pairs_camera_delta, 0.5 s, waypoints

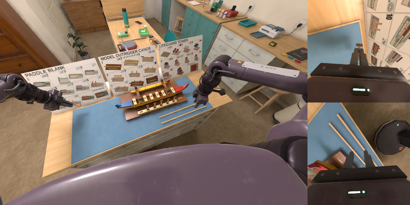R 269 7 658, 0 55 84, -17 83 -54, 30. L -545 16 667, 21 31 93, -11 -94 34, 5. Base. Camera 684, 0 -54 -84

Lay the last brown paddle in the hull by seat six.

R: position x=+0 y=+0 z=+0 | L: position x=+61 y=-49 z=-76 rotation rx=+20.0 ry=-8.0 rz=+29.4 grip=-5 | base forward=+0 left=+0 turn_left=+0.0
